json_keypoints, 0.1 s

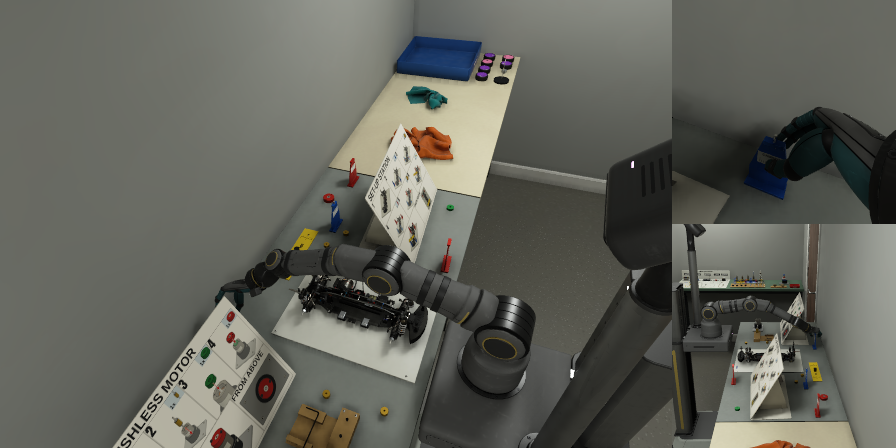R 738 68 94, 14 57 -81, 99 -8 11, 28, tips 12 19 104, 18 59 105, 3 60 106. Base. Camera 135 583 1066, 32 -66 -68, -92 -39 -6
{"arm": {"points": [721.2, -0.2, 191.2, 714.1, 69.6, 91.0, 761.2, 65.7, 96.2], "thumb": [12.5, 19.4, 104.3], "index": [17.7, 59.3, 105.4], "middle": [3.5, 59.8, 105.5]}, "base": [0.0, 0.0, 0.000]}

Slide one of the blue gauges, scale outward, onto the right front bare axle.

{"arm": {"points": [722.5, 5.4, 184.6, 715.2, 75.2, 84.4, 762.8, 71.3, 89.7], "thumb": [12.6, 19.1, 104.3], "index": [17.7, 59.5, 105.5], "middle": [3.5, 60.0, 105.6]}, "base": [0.0, 0.1, 0.000]}
